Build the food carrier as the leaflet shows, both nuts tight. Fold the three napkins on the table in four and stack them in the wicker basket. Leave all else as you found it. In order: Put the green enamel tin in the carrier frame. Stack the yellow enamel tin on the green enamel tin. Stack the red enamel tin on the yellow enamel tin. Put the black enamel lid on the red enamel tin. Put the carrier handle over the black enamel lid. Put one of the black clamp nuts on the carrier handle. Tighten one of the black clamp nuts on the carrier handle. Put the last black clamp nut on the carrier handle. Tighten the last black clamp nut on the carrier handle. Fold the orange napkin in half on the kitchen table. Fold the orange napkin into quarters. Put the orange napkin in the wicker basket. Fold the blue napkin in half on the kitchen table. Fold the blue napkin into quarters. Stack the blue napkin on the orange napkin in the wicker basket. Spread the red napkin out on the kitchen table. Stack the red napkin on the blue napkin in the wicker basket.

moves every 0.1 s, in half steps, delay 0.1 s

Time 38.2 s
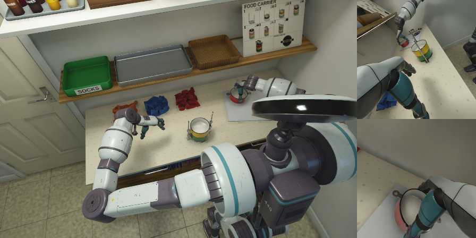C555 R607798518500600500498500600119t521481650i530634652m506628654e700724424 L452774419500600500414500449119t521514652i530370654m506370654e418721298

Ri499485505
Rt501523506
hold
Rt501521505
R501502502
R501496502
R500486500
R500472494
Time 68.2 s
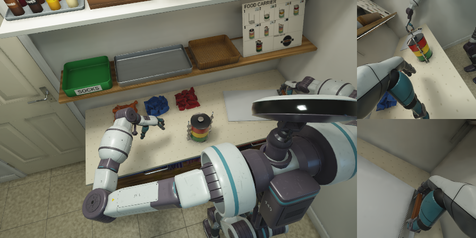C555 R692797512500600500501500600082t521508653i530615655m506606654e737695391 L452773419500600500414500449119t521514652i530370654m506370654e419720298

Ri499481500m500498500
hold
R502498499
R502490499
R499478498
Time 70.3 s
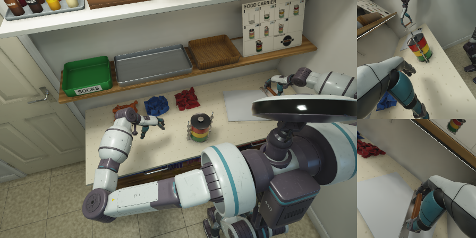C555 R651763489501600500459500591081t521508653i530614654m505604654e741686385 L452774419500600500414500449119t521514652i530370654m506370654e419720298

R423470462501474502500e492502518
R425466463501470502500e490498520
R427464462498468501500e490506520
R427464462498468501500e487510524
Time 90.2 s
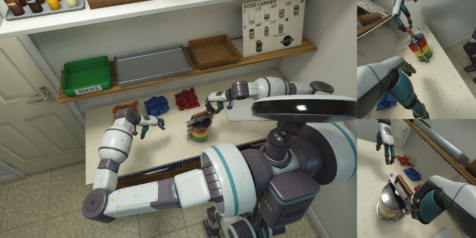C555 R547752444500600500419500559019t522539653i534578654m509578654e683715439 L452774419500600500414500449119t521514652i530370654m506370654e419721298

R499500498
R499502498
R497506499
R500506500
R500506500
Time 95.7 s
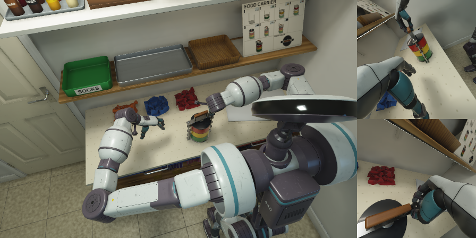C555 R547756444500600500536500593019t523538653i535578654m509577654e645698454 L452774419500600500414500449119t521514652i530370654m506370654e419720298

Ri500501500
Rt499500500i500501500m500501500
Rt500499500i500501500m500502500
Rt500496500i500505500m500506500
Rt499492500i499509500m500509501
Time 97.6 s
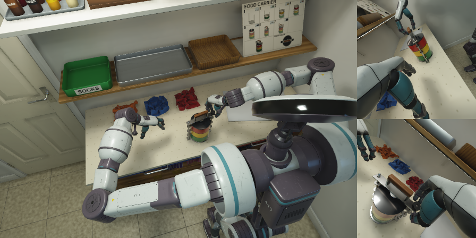C555 R547757443502600500438501578039t521528653i534588654m509587655e675684449 L452774419500600500414500449119t521514652i530370654m506370654e419721298

R501496502
hold
R498500501498500501500
hold
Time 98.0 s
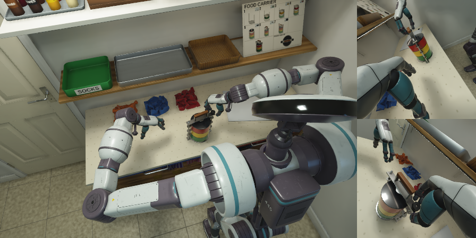C555 R547756444500600501422500562039t521528653i534588654m509587655e681682446 L452773419500600500414500449119t521514652i530370654m506370654e418721298

Rt500502500i500499500m500498500
Rt500506500i500495500m500495500
Rm500495500
Ri500495500m500495500
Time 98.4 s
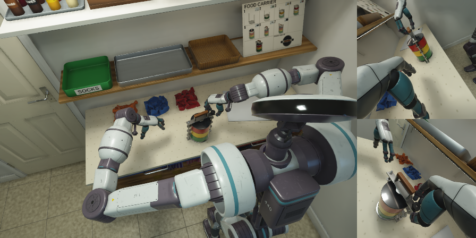C555 R547756444500600500421500562036t521530653i534586655m509585655e681682446 L452773419500600500414500449119t521514652i530370654m506370654e418721298

Rt500503500i500495500m500495500
Rt500503500i500495500m500495500
Rt500503500i500495500m500495500
Rt500504500i500500499m500499500
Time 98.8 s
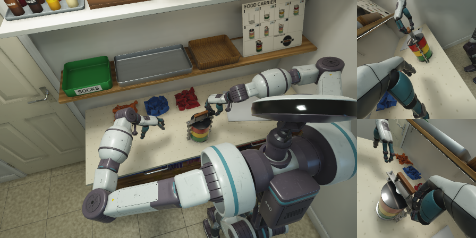C555 R547756444500600500422500562026t522535653i534581655m509580655e681682446 L452774419500600500414500449119t521514652i530370654m506370654e418721298

Rt500504499i500498499m500497498
Rt501513496i499493498m500493497
Rt502522493i498488497m499488495
Rt502523492i498487496m499487494
Rt502523493m499487495
Ri498487496
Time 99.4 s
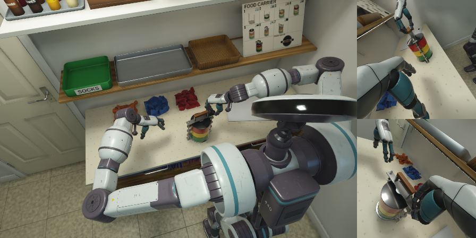C555 R547756444500600500421500562020t522538653i534579654m509577654e681682446 L452774419500600500414500449119t521514652i530370654m506370654e418721298

hold
hold
R500500500500510500500
R502502499500520500500
R502502499500532500500e477508508
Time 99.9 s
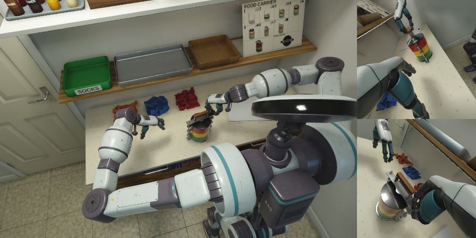C555 R547756444500600500423500564019t522538653i534578654m509577654e681683446 L452774419500600500414500449119t521514652i530370654m506370654e418721298

R500502500500540500500
R500502500499542498500
R502502499501542497500
R500502500501544497500e453512517
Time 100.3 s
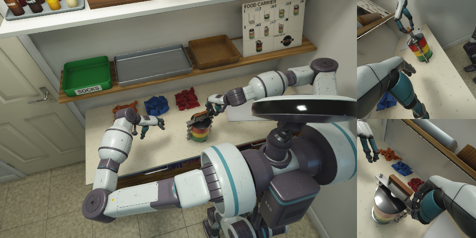C555 R547756444499600499443500582019t522538653i534578654m509577654e675686448 L452774419500600500414500449119t521514652i530370654m506370654e419721298

R502500499502544499500
R502500499501544497500
R502502499501542497500e446514515
R500500500501542497500
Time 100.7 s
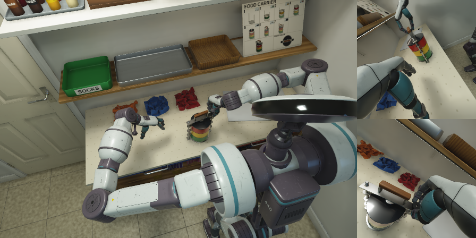C555 R547756444499600500471500596019t522538653i534578654m509577654e666689451 L452774419500600500414500449119t521514652i530370654m506370654e419720298

R500500500501542497500
R502500499499544498500e448516510
R502500499499544498500e447494513
R502500499501542497500e443466514
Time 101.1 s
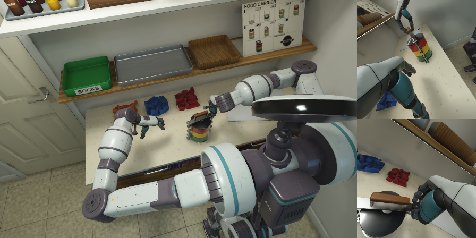C555 R547757444499600500498500600019t522538653i534578654m509577654e655693454 L452774419500600500414500449119t521514652i530370654m506370654e418721298

R500500500501542497500e442448515
R500500500501544497500e441442513
R503500501499540498500e446446509
R503500501499524498500
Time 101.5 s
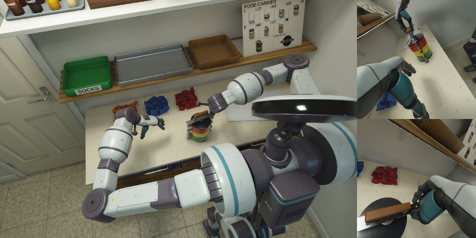C555 R547757444499600500534500594019t522538653i534578654m509576654e644684456 L452774419500600500414500449119t521514652i530370654m506370654e419721298

hold
R502500499499502498500
hold
hold
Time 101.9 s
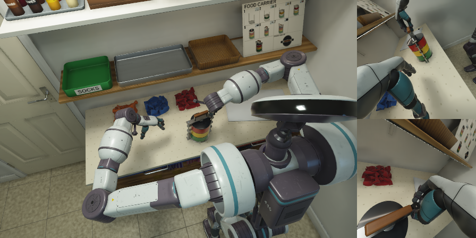C555 R547757444500600500544500590019t522538653i534578654m509576654e639680457 L452774419500600500414500449119t521514652i530370654m506370654e418721298

hold
Rt500512496i499494498m500495498
Rt500499500i500499500m500499500
Ri500501500m500501500
R502500499
Rt499500500i500501500m500501500
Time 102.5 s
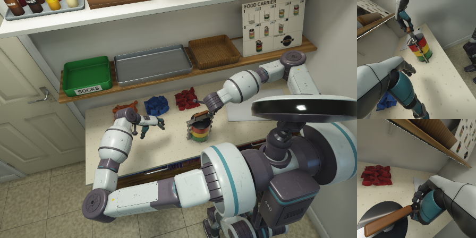C555 R547757444500600500545500589022t523535653i534579654m509577655e639680457 L452774419500600500414500449119t521514652i530370654m506370654e418721298

Ri500501500m500501500
Rt500496500i500505500m500505500
Rt500492500i499509500m500509500
Ri499507500
Rt499496500i500503500
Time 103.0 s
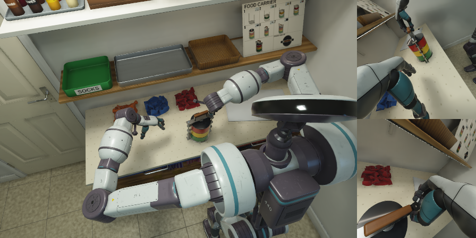C555 R547757444500600500544500590031t522532653i534584654m509582654e639680457 L452774419500600500414500449119t521514652i530370654m506370654e418721298

Rt499500500m500502500
hold
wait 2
R500500500500462500500e531472497
R500500500501424502500
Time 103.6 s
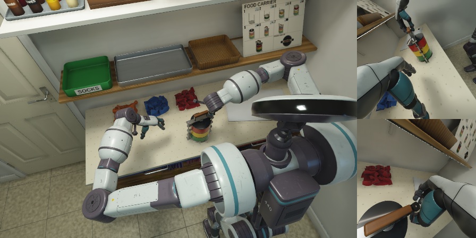C555 R547757444500600500542500591039t521529653i534587654m509587654e639680457 L452774419500600500414500449119t521514652i530370654m506370654e418721298

R503498501501408502500e593454486
R504500499499408503500
R503498501499406503500e610470475
R501500502497406503500
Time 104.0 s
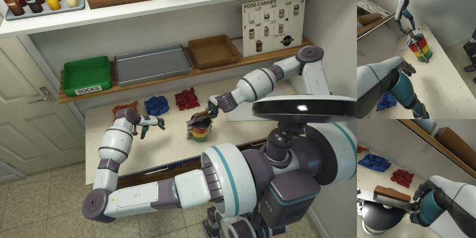C555 R547757443501600500478500597039t521529653i534587654m509587654e655672454 L452773419500600500414500449119t521514652i530370654m506370654e419720298

R500498500497406503500e600474466
R501496502498412505500
R503496501499444504500
R502498499
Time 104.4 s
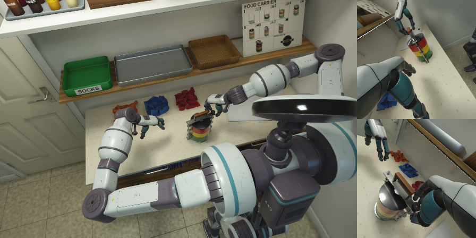C555 R547757444501600501424500565039t521529653i534587654m509587654e674666449 L452773419500600500414500449119t521514652i530370654m506370654e419720298

hold
hold
R498500501498500501500
Rt500502500i500499500m500498500
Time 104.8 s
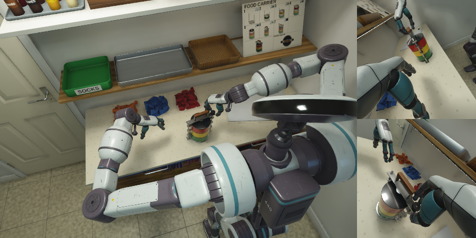C555 R547756444500600500422500562039t521529653i534587654m509587654e676666448 L452774419500600500414500449119t521514652i530370654m506370654e419720298

Rt500505500i500495500m500495500
Rt500505500
Rt500505500i500495500m500495500
Rt500504500i500495500m500495500
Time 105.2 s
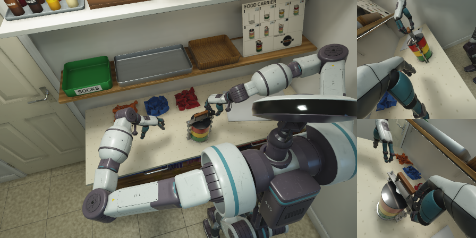C555 R547756444500600500422500562030t521533653i534583655m509583654e676666448 L452774419500600500414500449119t521514652i530370654m506370654e419720298

Rt500504500i500495500m500495500
Rt500504500i500495500m500495500
Rt500499500i500495500m500500499
Rt500505499i499498500m500497499
Rt501515496i498494498m500493497
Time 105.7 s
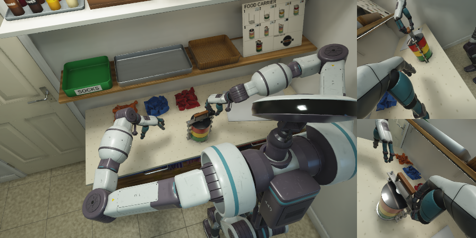C555 R547756444500600500422500562024t521535654i534578655m509579655e676666448 L452774419500600500414500449119t521514652i530370654m506370654e419720298

Rt502523493i498491497m499489496
Rt502518495i499492497m500491497
Rt501518495i499491497m499490497
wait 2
R501502502500510500500e492498503
R503502501500520500500
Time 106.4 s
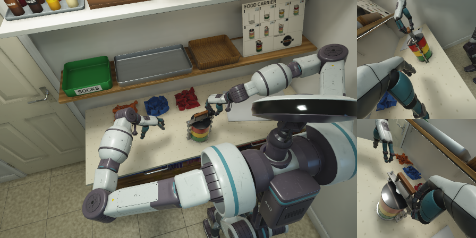C555 R547756444500600500422500563020t522537653i534577654m508578655e676666448 L452774419500600500414500449119t521514652i530370654m506370654e419720298

R500502500500530500500t501519494m500490496
R500502500500538500500t502522493i498490497m500489495
R503502501502544499500t502524492i498489497m500488495e463512515
R503502501501544497500t502525491i498488496m499487494
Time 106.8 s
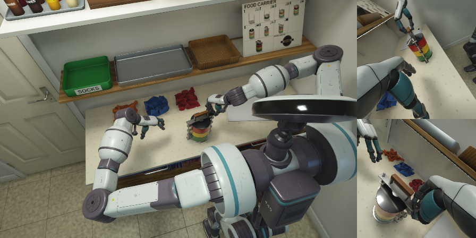C555 R547756444499600500439500579020t522537653i534577654m509578655e673668449 L452774419500600500414500449119t521514652i530370654m506370654e419720298

R500502500501544497500t501523493i498489497m499488496
R500502500499544498500t501521494i498490497m499489496e453510517
R503502501499542498500t501522493i498489496m500488495
R503502501501542497500t502525492i498488496m500487495
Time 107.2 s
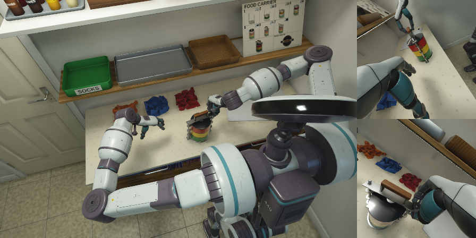C555 R547756444499600499467500595020t522538653i533577655m509578655e664670452 L452774419500600500414500449119t521514652i530370654m506370654e419720298

R502502499501544497500e447512513
R502502499501544497500
R502502499501542497500
R503502501499542498500t501522493i499490497m499488495e452514509
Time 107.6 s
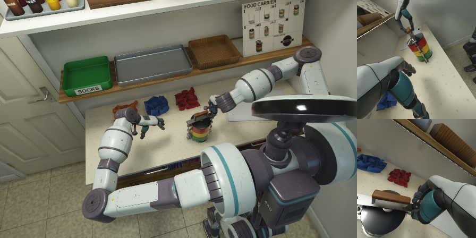C555 R547756444500600500499500600020t522538653i533577654m509578655e654673455 L452774419500600500414500449119t521514652i530370654m506370654e419720298

R503500501499544498500t501524492
R502500499501544497500t502525491i498489496m499487494e450494508
R502500499501542497500e444464505
R500500500500540500500t502525492e446446503
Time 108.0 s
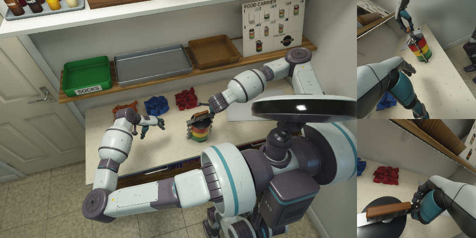C555 R547756444500600500530500595020t522537653i534576654m509578655e644676456 L452773419500600500414500449119t521514652i530370654m506370654e418721298

R502500499499526498500
Rt501523493i499491497m499488495
Rt501518495i499493498m499491497
Rt501520494i499492498m499489496
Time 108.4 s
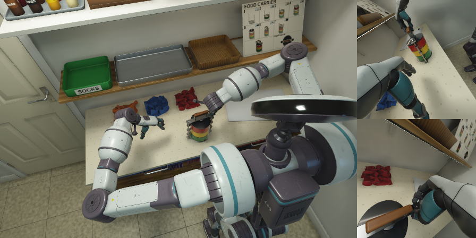C555 R547757444500600500545500589020t521537653i534576654m509578654e636669457 L452774419500600500414500449119t521514652i530370654m506370654e418721298

Rt502523493i498491497m499488495
Rt502526492i498489497m499487495
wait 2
Ri498489496 Lt500504499i500494498m500498499
Lt500514494i500487493m500489494
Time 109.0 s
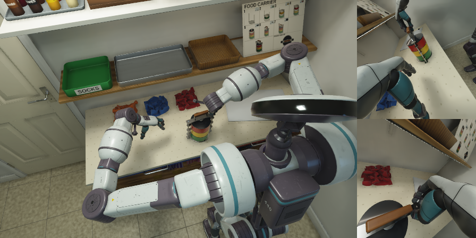C555 R547756444500600500545500590019t522538653i534576655m509578655e636669457 L452774419500600500414500449119t521514652i530370654m506370654e418721298

Lt500523487i500475483m500484489
Lt501526481i500475480m500475481
Lt504519484m500482486
Lt501510490m500490491
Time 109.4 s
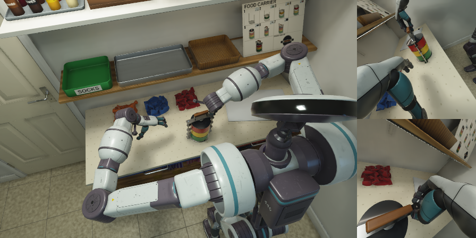C555 R547757444500600500545500590019t522538653i534576654m509578655e636669457 L452774419500600500414500449119t522539637i530346637m506349640e418721298

Lt498503496i500496496m500494494
Lt497501498
L500500500499500498500t498498500i500503502m500502502
L502498499498496494500t500494504i500508507m500507508
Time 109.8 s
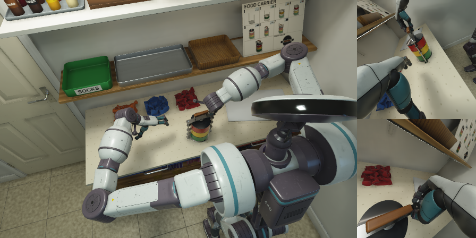C555 R547757444500600500545500590019t522538653i534576654m509578655e636669457 L452774419500600500414500449119t521544630i530340631m506341632e418721298

L502496499496490489500t500492508i500511509m500511510
L503496501495482481500t500489510i500510509m500505505e498494490
L504496501494478477500t500493507i500505504m500505504
L506494500493476475500t500497503i500503503m500503503
